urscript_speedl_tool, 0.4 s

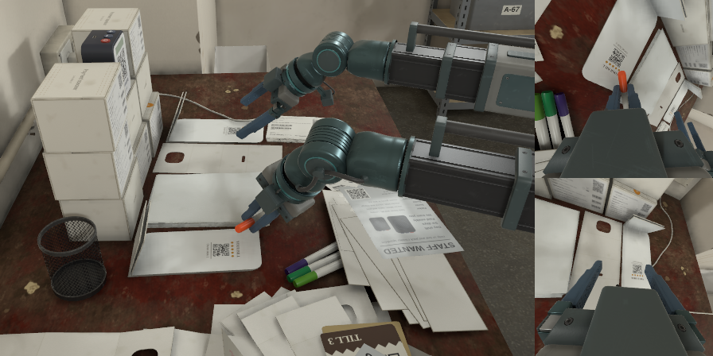R -43 540 983, -68 68 28, 7 -32 95, 80. L -22 572 691, -42 82 39, -57 -58 59, 13. Camera 621, 0 58 82, 100 0 0

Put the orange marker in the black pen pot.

speedl(in_tool([0.000, 0.000, 0.000, 0.00, 0.00, 0.00]), a=5) # right
rq_move(0) # right
speedl(in_tool([0.123, 0.099, -0.056, -0.52, 0.55, 0.58]), a=5) # left
rq_move(255) # left
